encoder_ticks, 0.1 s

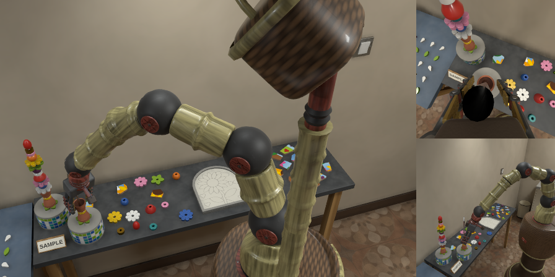R joints 5 21 46 71 -23 24 44, 732 -105 915, 32 -18 -93, -49 -87 0, 58. Torso joints 266. Base. Camera -21 705 2047, 24 -73 -64, -95 -30 -1
2106,2287,2567,2859,1789,2316,2544,58,266,0,0,2048

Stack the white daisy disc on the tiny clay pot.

2103,2273,2574,2870,1784,2313,2552,58,266,0,0,2048
